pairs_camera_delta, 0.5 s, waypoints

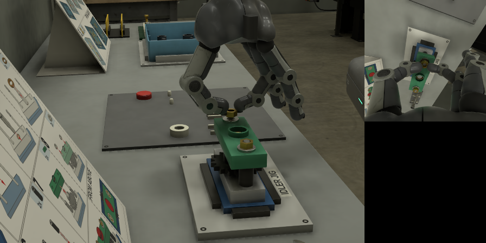R 76 -17 781, 2 94 35, 95 -13 30, 9, tips 0 -19 158, 30 97 176, 0 14 160, -30 95 176. Camera 1231, -2 -94 -35

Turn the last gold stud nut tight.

position x=-1 y=+0 z=+1 rotation rx=-0.3 ry=-13.7 rz=-5.1 grip=+5 thumb thumb_x=+0 thumb_y=-3 thumb_z=+0 middle middle_x=+0 middle_y=+3 middle_z=+0 ring ring_x=+0 ring_y=+0 ring_z=+0
